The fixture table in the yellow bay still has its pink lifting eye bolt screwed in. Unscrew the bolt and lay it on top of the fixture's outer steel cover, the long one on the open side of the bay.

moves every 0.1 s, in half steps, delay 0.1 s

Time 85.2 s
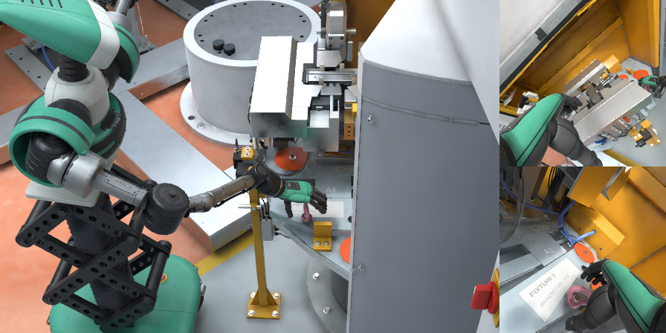C541 R518836587521598503597479513074t515499625i521587625m504589625r488589622l472593608e431764522 L470706675500600500401500514096t515512623i521394624m504394625r487393622l472396602e396713718

Rt500504500i500495500m500495500r500495500l500495501
Rt500504500i500495500m500495500r500495500l500494501
Rt500504500i500495500m500495500r500495500l500494500
Rt500504500i500495500m500495500r500495500l500495500
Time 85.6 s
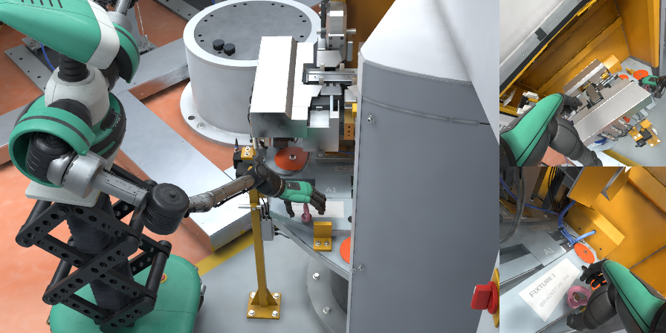C541 R518836587521598503597479513063t515504625i521581625m504583625r488583622l472586609e431764522 L470706675500600500401500514096t515512623i521394624m504394625r487393622l472396602e396713718

Rt500504500i500495500m500495500r500495500l500496500
Rt500504500i500495500m500495500r500495500l500495500
Rt500504500i500495500m500495500r500495500l500495500
Rt500504500i500495500m500495500r500495500l500495500
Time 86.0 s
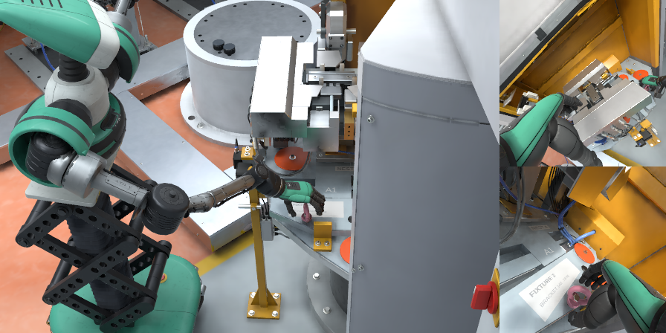C541 R518836587521598503597479513053t515508625i521575625m504577625r488577622l472580609e431764522 L470706675500600500401500514096t515512623i521394624m504394625r487393622l472396602e396713718

Rt500505500i500495500m500495500r500495500l500495500
Rt500505500i500495500m500495500r500495500l500495500
Rt500506500i500495500m500495500r500495500l500495500
Rt500506500i500495500m500495500r500495500l500495500
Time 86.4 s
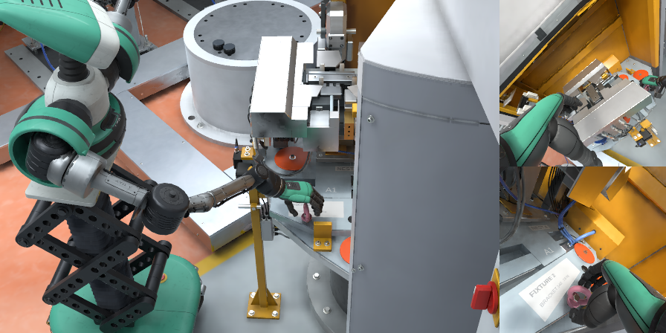C541 R518836587521598503597479513043t515513625i521570625m504572625r488572622l472574609e431764522 L470706675500600500401500514096t515512623i521394624m504394625r487393622l472396602e396713718

Rt500506500i500495500m500495500r500495500l500495500
Rt500506500i500495500m500495500r500495500l500495500
Rt500506500i500495500m500495500r500495500l500495500
Rt500506500i500495500m500495500r500495500l500495500
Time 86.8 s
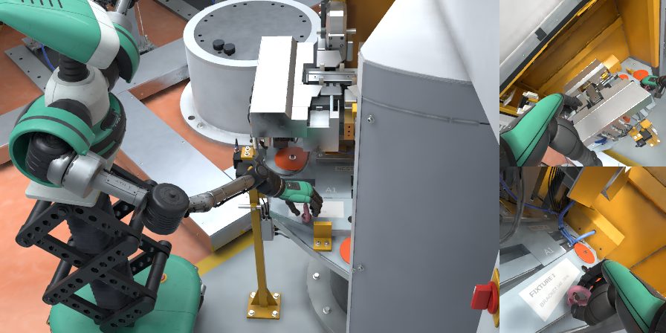C541 R518836587521598503597479513028t515521625i521563625m504565625r488565622l472568609e431764522 L470706675500600500401500514096t515512623i521394624m504394625r487393622l472396602e396713718

Rt500506500i500495500m500495500r500495500l500495500
Rt500506500i500495500m500495500r500495500l500495500
Rt500506500i500495500m500495500r500495500l500495500
Rt500506500i500495500m500495500r500495500l500494500
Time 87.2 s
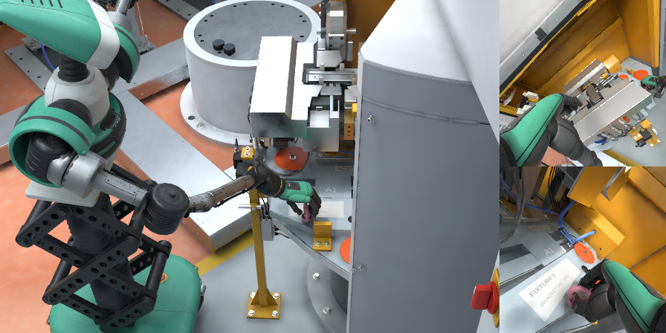C541 R518836587521598503597479513015t515527625i521557626m504559625r488559622l472561609e431764522 L470706675500600500401500514096t515512623i521394624m504394625r487393622l472396602e396713718

Rt500506500i500494500m500495500r500495500l501494500
Rt500506500i500496500m500495500r500499500l501494500
Rt500506500i500499499m500495500
Rt500506500
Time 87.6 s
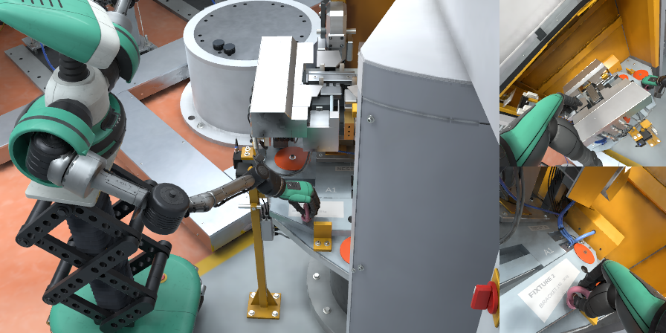C541 R519836587521598503597478513004t515535625i521555627m504553626r488556622l473554609e431764522 L470706675500600500401500514096t515512623i521394624m504394625r487393622l472396602e396713718

Rt500506500l500499500
Rt500506500
Rt500505498i500496499m500499499r500498499l500496500
Rt501511495i500492497m500497498
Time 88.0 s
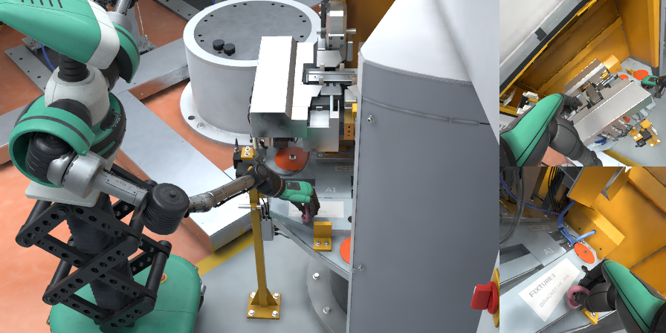C541 R518836587521598503597479513000t515541625i521554626m504551626r488557622l473553609e431764522 L470706675500600500401500514096t515512623i521394624m504394625r487393622l472396602e396713718

Rt502516492i499489496m500495497r500497499
Ri499489496
Rt502516493i499489496m500495498
Rr500497499
Rt502516493i499488495
Rm501495498
R498498500500498500500r501497499
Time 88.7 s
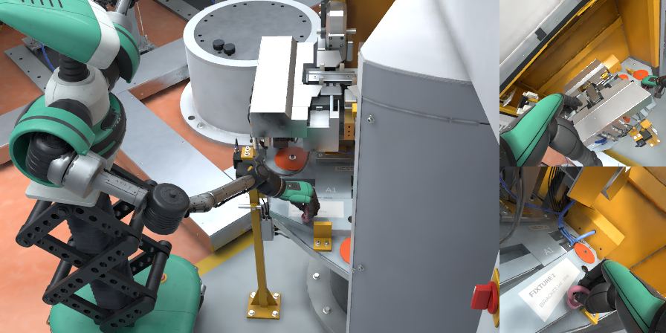C541 R518836587521598503597479513000t515544623i522553625m504549625r487555622l473549609e431764522 L470706675500600500401500514096t515512623i521394624m504394625r487393622l472396602e396713718

R499498502492492500500
R497498505484484502500
R497498505480478501500
R497498505480478501500i498488495
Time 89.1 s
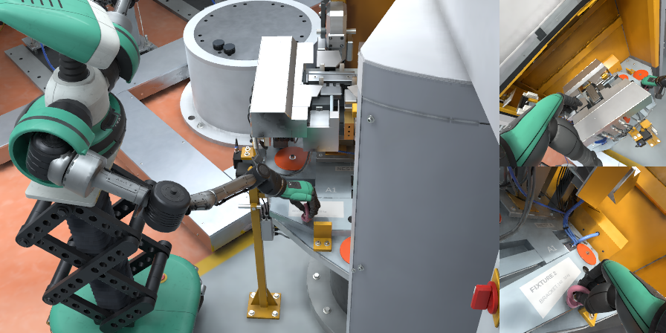C541 R518836587521598497596480522000t516544623i522553625m505548625r488554621l473549609e432763522 L470706675500600500401500514096t515512623i521394624m504394625r487393622l472396602e396713718

R497496505479478499500
R496496507479476499500
R496498507479476497500
R495498505479478497500
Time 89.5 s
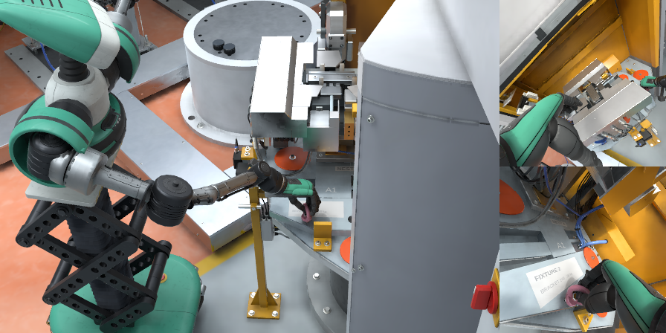C541 R518837587523596486590484540000t515544623i522552625m505548625r488554621l473549609e434760524 L470706675500600500401500514096t515512623i521394624m504394625r487393622l472396602e396713718

R495498505478478495500
R495498505480476494500
R493498506480476492500
R493498506480476492500
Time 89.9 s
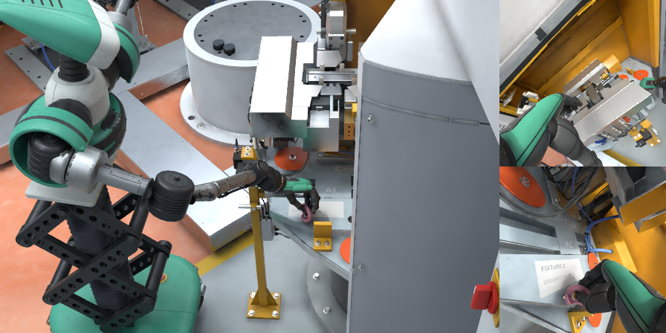C541 R518837587530592476581488557000t515544623i522552625m505548625r488553621l473549609e435757525 L470706675500600500401500514096t515512623i521394624m504394625r487393622l472396602e396713718

R493498506480476492500
R493498506481476490500
R493498504481474490500
R493498504483476490500
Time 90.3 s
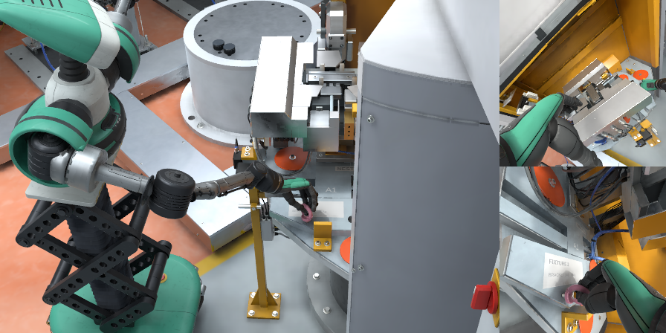C541 R518837588541586469570492571000t515544623i522552625m505548625r488553621l473549609e436756525 L470706675500600500401500514096t515512623i521394624m504394625r487393622l472396602e396713718

R498498500490486492500t501513495i498489496m500497498
R498498500t501510496i498491496r499500500
R500492498
R500486498i499491497
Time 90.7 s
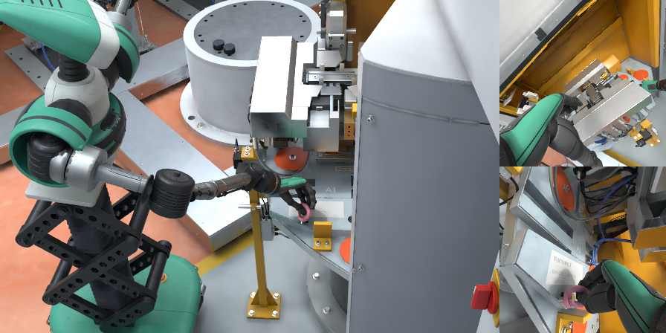C541 R517836588548582468563494578000t515544623i521552625m504548625r487553621l473549609e436755525 L470706675500600500401500514096t515512623i521394624m504394625r487393622l472396602e396713718

R500488500t501509497i500493498m500498499
Rt501506498i500494498m500499499r501500500
Rt501507497i500493497
Rt501509497i499492497m500498499
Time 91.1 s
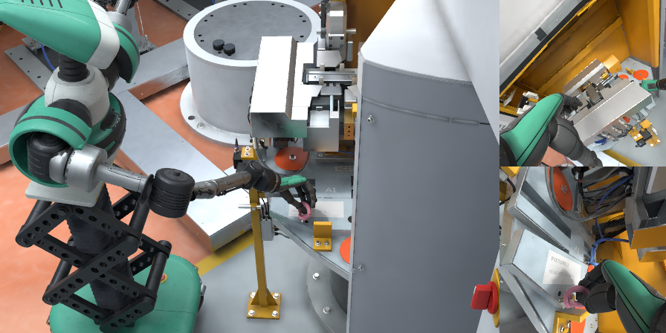C541 R517835588548582468563494578000t515543623i521552626m504548625r487553621l473549609e436754524 L470706675500600500401500514096t515512623i521394624m504394625r487393622l472396602e396713718

R498494500t501513495i499491496m500497498
R494480499502504501500t502515494i499490496m500496498r500499500
R489460498505508505500t502516493i499488495
R485442495510512508500t502517492
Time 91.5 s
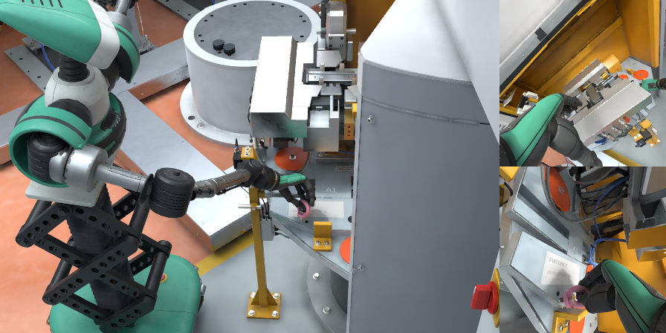C541 R516832588546583468564493576000t515544623i521552625m504548624r488553621l473549609e436753523 L470706675500600500401500514096t515512623i521394624m504394625r487393622l472396602e396713718

R480426494513514511500m501496498r500499500
R476414493515518513500
R474402494517520512500
R472398494518520514500r500499499
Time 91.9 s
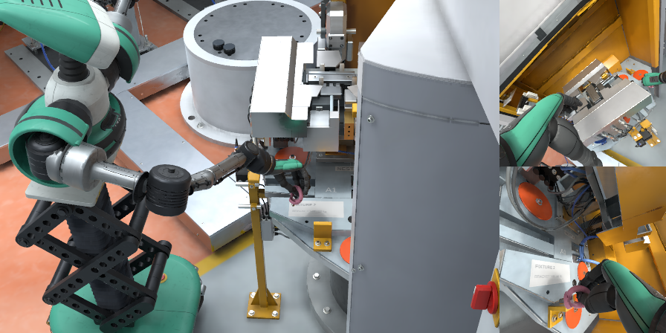C541 R511816586536589472573491568000t515545622i521552626m505548625r488552621l473549609e437744516 L470706675500600500401500514096t515512623i521394624m504394625r487393622l472396602e396713718

R470396495518520516500
R470398497516520515500
R471398499516520515500
R470398505516520515500
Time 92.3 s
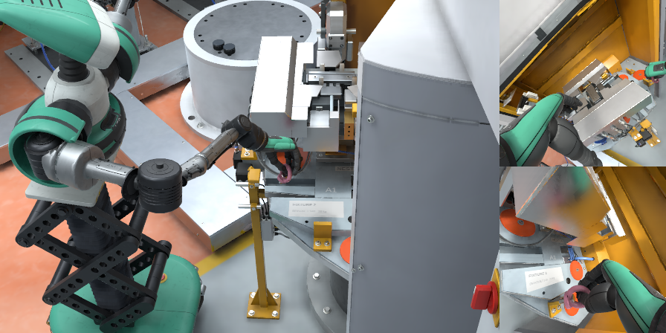C541 R505794586523595480583491555000t515545622i521552626m505548625r488552620l473549609e435733508 L470706675500600500401500514096t515512623i521394624m504394625r487393622l472396602e396713718

R470398511515518513500
R470398519513516511500
R469400524513516511500
R468404532513514511500
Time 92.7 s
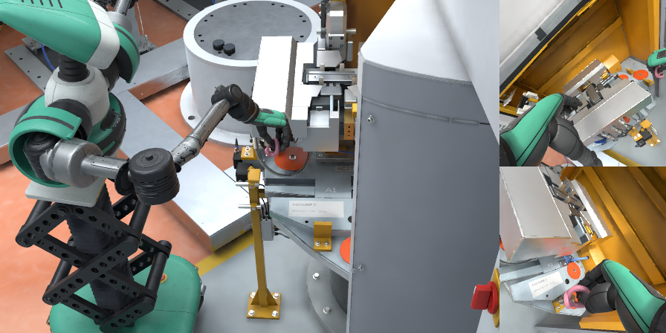C541 R498772589513599488590494543000t515545622i521552626m505548625r488552620l473549609e433724506 L470706675500600500401500514096t515512623i521394624m504394625r487393622l472396602e396713718

R471408542511512510500
R474416555508512508500
R477426569508510506500
R485444584508508506500
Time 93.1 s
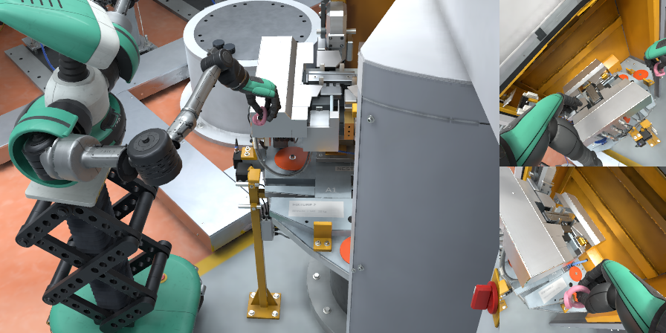C541 R491754599505600495594497534000t515545622i521552626m505548625r488552620l473549609e434716511 L470706675500600500401500514096t515512623i521394624m504394625r487393622l472396602e396713718

R493464594505508505500
R502486598505506503500
R509500599
R511508590502502501500e504492589
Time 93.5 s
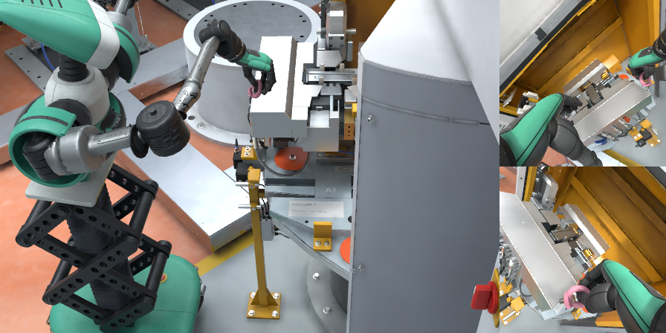C541 R490748620501600499596499529000t515545622i521553626m505548625r488552620l473549609e438711529 L470706675500600500401500514096t515512623i521394624m504394625r487393622l472396602e396713718

R508508580e494486579
R506506562e495494565
R507508546r500500501
R510526524
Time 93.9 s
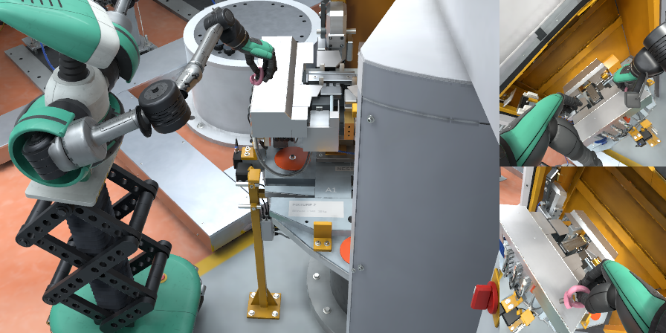C541 R491749636500600499596500528000t515545622i521553626m505548625r488552620l473549609e438709547 L470706675500600500401500514096t515512623i521394624m504394625r487393622l472396602e396713718

R511542510502502500500
R513542503r500498499
R517530502
R522524505e502524510
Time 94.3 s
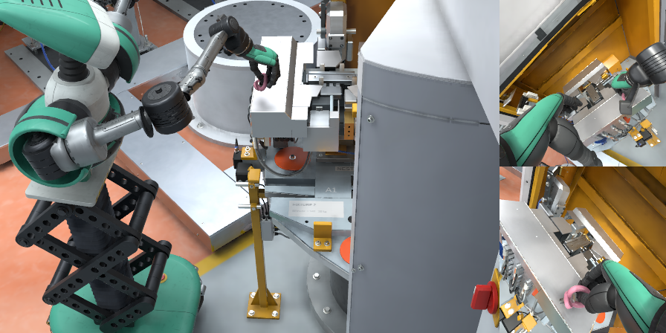C541 R494757638500600500596500528000t515545622i521553626m505548625r488552621l473549609e438713551 L470706675500600500401500514096t515512623i521394624m504394625r487393622l472396602e396713718

R527526508e502528518
R533526509i498487494
R532522507
R520512506
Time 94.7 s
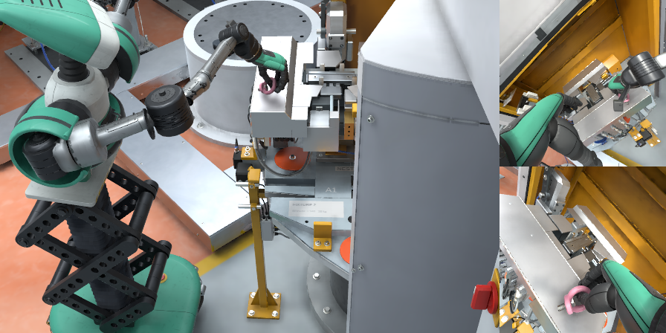C541 R500763640500600500596500528000t515545622i520553625m505548625r488550620l473549609e438718556 L470706675500600500401500514096t515512623i521394624m504394625r487393622l472396602e396713718

R507504503t502512495i500489496
Rt502510496i501490497m500497499
Rt501504499i501494498m500499500r500501501
hold
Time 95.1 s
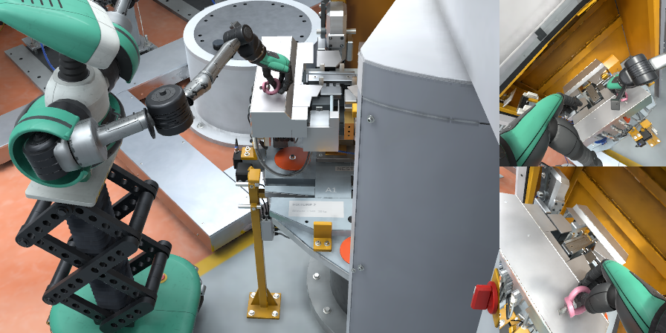C541 R502764641500600500596500528000t515545623i521553626m505548625r488550620l473549609e438719558 L470706675500600500401500514096t515512623i521394624m504394625r487393622l472396602e396713718

Rt501505498m500498499
Rt501503499i500497499m500499499
Rt500501500i500500501m500500499r500499499
Rt500499500i500501500m500501500r500500499l500501500
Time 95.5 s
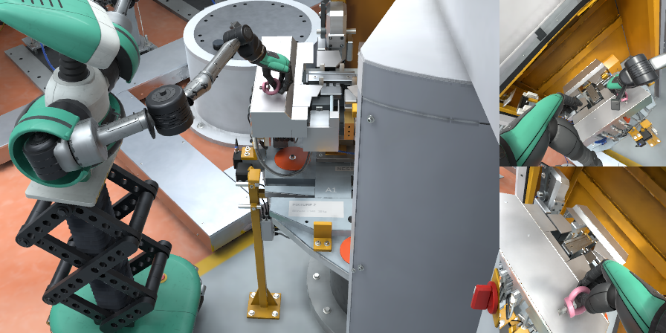C541 R502764641500600500596500528000t515544623i521553626m504548625r488551621l473549609e438719558 L470706675500600500401500514096t515512623i521394624m504394625r487393622l472396602e396713718

Rt500499500i500501500m500502500r500502499l500502500
Rt500498499i500502499m500503500r500503500l500503500
Rt500497500i500503500m500503500r500504500l500504500
Rt499489501i500507500m500513502r500509501l500510500
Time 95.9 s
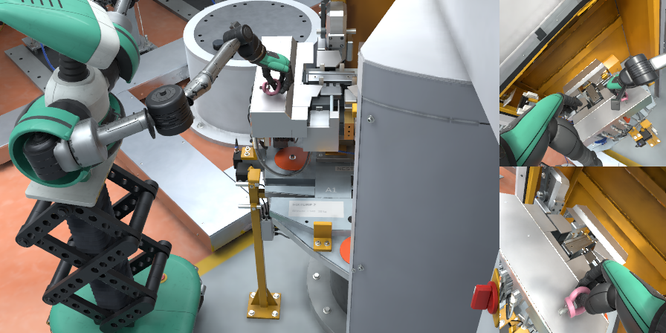C541 R502764641500600500596500528000t515543623i521555626m504551625r488553620l473551609e438719558 L470706675500600500401500514096t515512623i521394624m504394625r487393622l472396602e396713718

Rt500487501i500509499m500511500r500509501l500513500
Rt500488501i500508499m500511500r500509501l500510500
Rl500507500
Rt500497501l500504500
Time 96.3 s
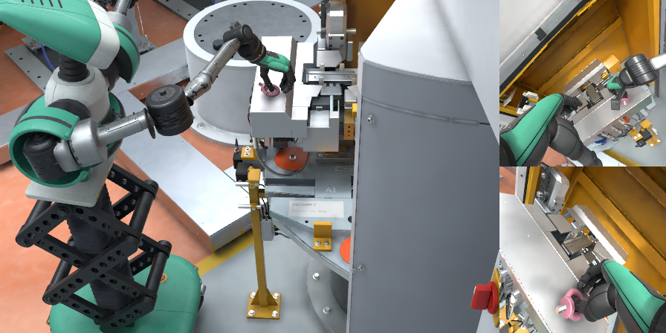C541 R502764641500600500596500528019t515530624i521564625m504563625r488563622l473564609e438719558 L470706675500600500401500514096t515512623i521394624m504394625r487393622l472396602e396713718

Rt500500501l500503500
Rt500501500
R498500499i500499500
hold
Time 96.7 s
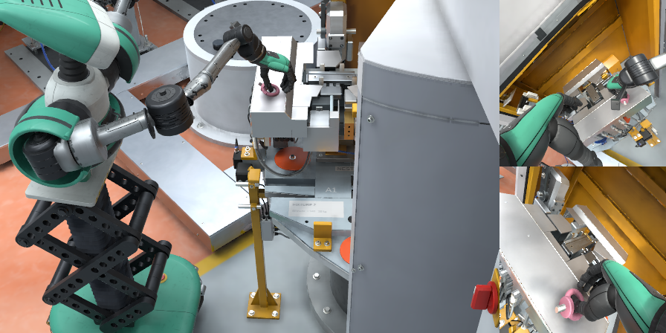C541 R502764641500600500596500528021t515529624i521565625m504565625r488565622l473567609e438719558 L470706675500600500401500514096t515512623i521394624m504394625r487393622l472396602e396713718

hold
Rt500499500
hold
R498496500
